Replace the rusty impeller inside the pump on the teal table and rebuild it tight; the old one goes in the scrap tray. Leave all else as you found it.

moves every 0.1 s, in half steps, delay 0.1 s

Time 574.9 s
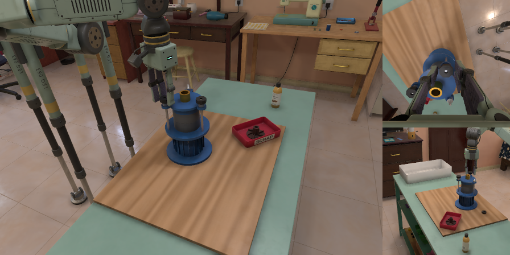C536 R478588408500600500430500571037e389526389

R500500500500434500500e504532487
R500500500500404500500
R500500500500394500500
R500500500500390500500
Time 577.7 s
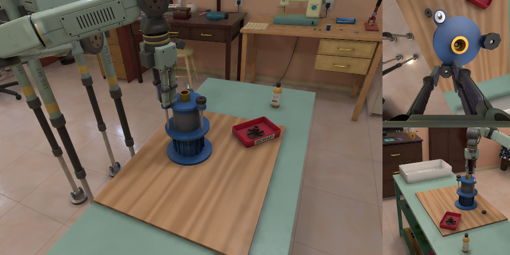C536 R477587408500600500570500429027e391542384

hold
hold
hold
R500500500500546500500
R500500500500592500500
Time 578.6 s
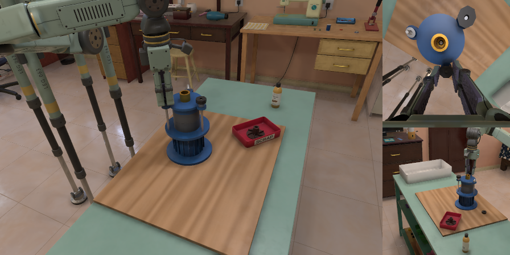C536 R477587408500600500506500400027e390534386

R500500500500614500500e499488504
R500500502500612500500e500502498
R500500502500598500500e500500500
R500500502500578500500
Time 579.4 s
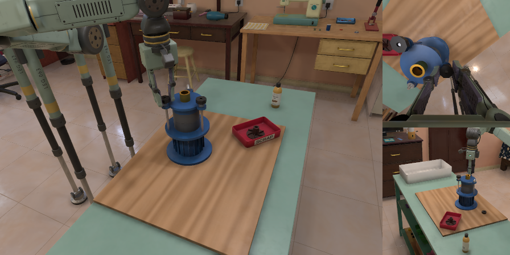C536 R477587408500600500407500464027e390532387

hold
R500500502500502500510
hold
hold
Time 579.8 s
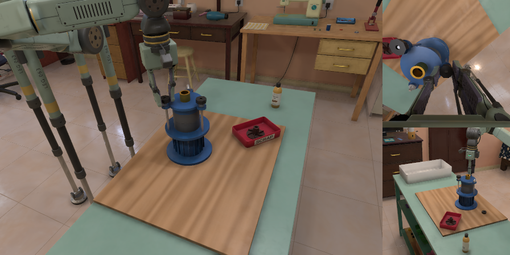C536 R477588408500600500406500465030e390532387

hold
R500498498
R500488498
R502474502500498500500
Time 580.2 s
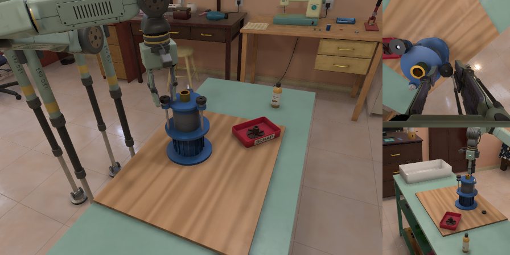C536 R477587408500600500406500466037e390532387

R507464517500488500500
R514464537500474500500
R527474569500452500500
R539488598502430500500
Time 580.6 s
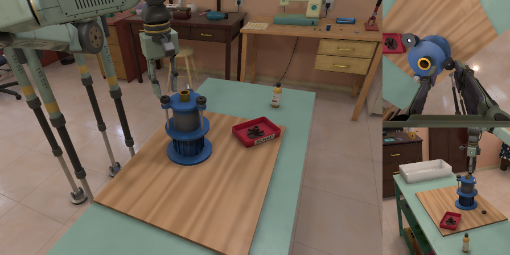C536 R479581412500600500409500458037e392529387

R546500613502412500500
R546508615500402500500
R540526604500402500500e608532500
R534548591500402500500e601548501
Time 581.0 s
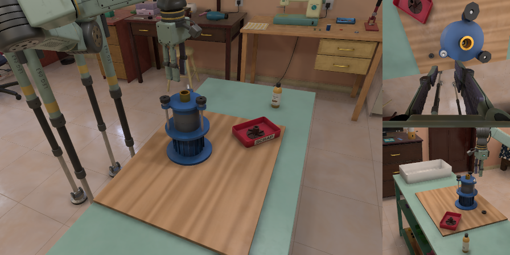C536 R489580436500600499457499410037e417532387

R529580572502396500500
R520602550502396500500
R512618528502398498500
R506626515502402498500
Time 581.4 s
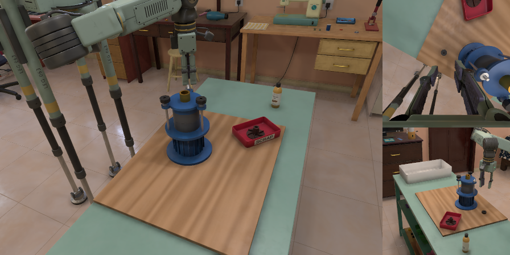C536 R494598450499600500530500405037e432547386

R501626504500414498500
R500616500500430498500
R498588500500458500500
R498564500500482500500
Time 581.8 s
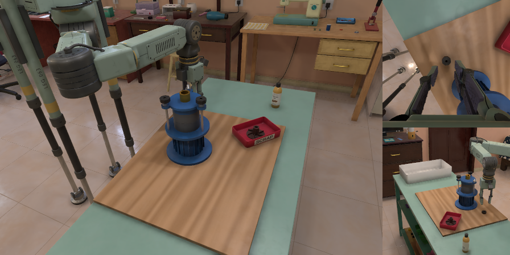C536 R495621451500600500574500433037e433559385

R500532498
hold
hold
hold
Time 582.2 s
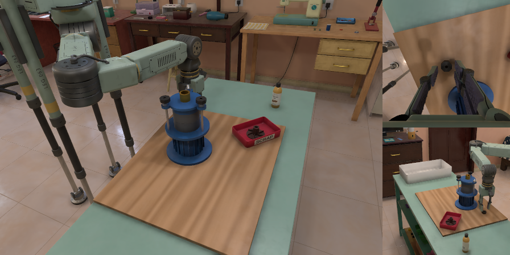C536 R494629451500600500579500439037e433563385

hold
R498520500
R498538500
R498538500
R500528500500502500463
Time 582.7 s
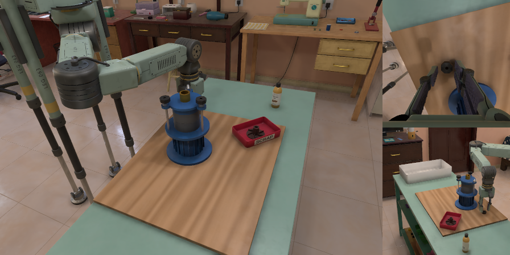C536 R494633451500600500579500439037e433565385

R500514500
hold
hold
hold
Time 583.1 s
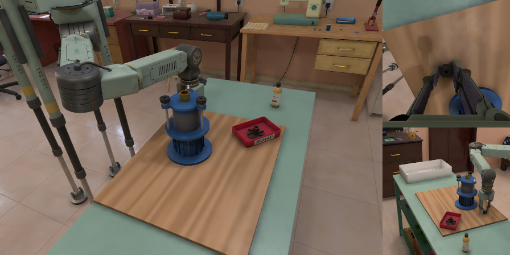C536 R494637451500600500579500438028e433567385

hold
hold
hold
R500498500500498500500
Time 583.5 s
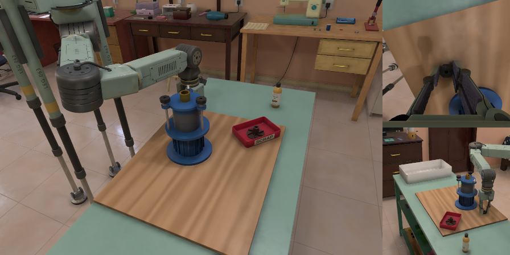C536 R494637451500600500579500438027e433567385

R500484500500494500500
R500464500500484500500e500486500
R500434498500458500500e496470497
R500412498500432500500
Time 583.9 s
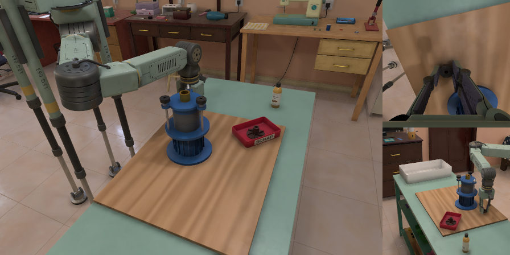C536 R494633451500600500582500443027e432565385

R501402496500412500500
R499402494500402502500
R499406492500398502500e498468502
R500410490500396500500e496476501
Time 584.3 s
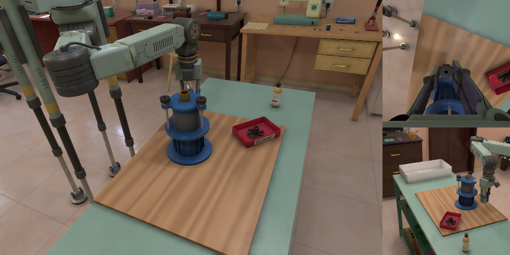C536 R494611450500600500600500507027e431554385

R500418486500398500500e494474501
R501416480500396502500e488452502
R500416474500396502500e479436505
R499420467500398500500e471438505
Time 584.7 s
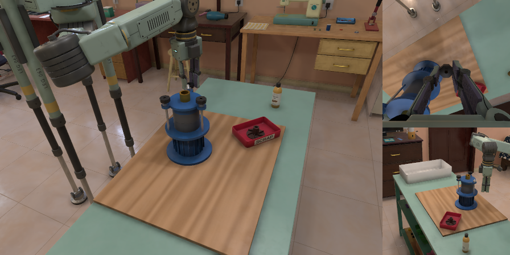C536 R494595447500600500575500567027e429548385

R498428451500400500500e461448504
R498444439500410500500e457462501
R497468431500424500500e456480497
R499494433498440500500e465504492
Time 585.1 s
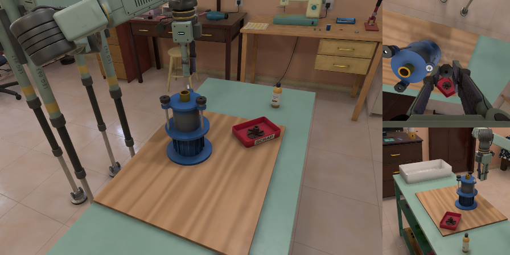C536 R494579436500600501507499600027e419537385

R499518455498462500500
R499528480498480500500
R499520496
R500508500
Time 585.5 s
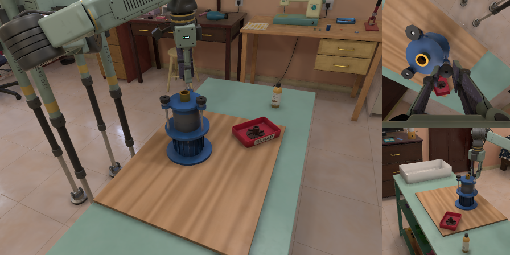C536 R493583428500600500482500598027e416541384

hold
hold
R500508500
R500516502
